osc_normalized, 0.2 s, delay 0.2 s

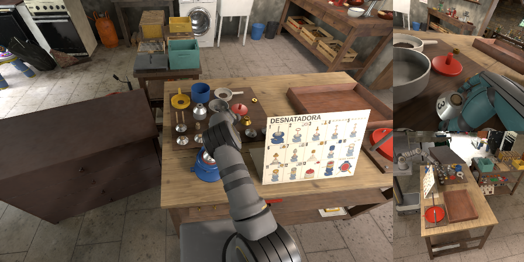R 682 -104 33, 41 14 -90, 37 -93 2, 38, tips 12 4 104, 12 74 105, 5 36 60. Base. Head -6 49. Camera 18 151 741, 66 -7 -75, -10 -99 0

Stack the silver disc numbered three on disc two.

[-0.005, 0.003, 0.152, 0.000, 0.000, 0.000, 0.12, 0.000, 0.000, 0.000, 0.000, 0.000, 0.000, 0.000, 0.000, 0.000, 0.000, 0.000, 0.000, 0.000, 0.000]
